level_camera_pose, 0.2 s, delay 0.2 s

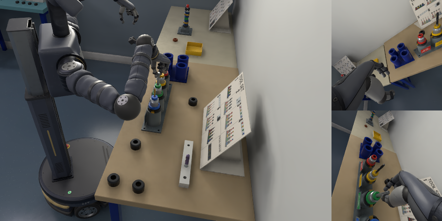R 4 703 1101, 1 100 -3, 67 2 74, 2, tips 15 35 125, 16 59 126, 7 45 63, -10 43 56, -22 42 51. L -184 634 1550, 0 100 0, -100 0 -5, 46, tips 15 -16 124, 24 -77 125, 6 -78 125, -10 -40 66, -21 -39 59. Base. Camera 937, 4 65 76, 100 -6 0
R501676525501600497567502574002t500500500i500500500m500500500r500500500l500500500 L454658638500600500400500495046t500500500i500500500m500500500r500500500l500500500 B500500500

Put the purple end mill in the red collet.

R502663522500600499567501574015t500490500i499509500m500498506r500497505l500499503 L454658638500600500400500495047l501500500
